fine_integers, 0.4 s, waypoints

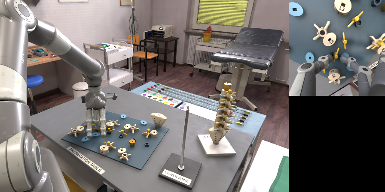R 422 426 834, -2 -5 -100, -44 -89 6, 24, tips 0 -25 176, 30 125 157, 0 23 178, -30 124 157. Base. Camera 111 -409 1405, 52 74 -43, 82 -57 1
42178,42626,83407,30060,-7036,-198,2441,0,-2491,17555,3034,12482,15685,0,2280,17788,-3034,12407,15729,0,0,0

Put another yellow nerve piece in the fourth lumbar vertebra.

42167,42638,82360,30070,-7040,-188,1436,0,-1992,17553,3034,12534,15693,0,1638,17789,-3034,12363,15780,8,0,-1
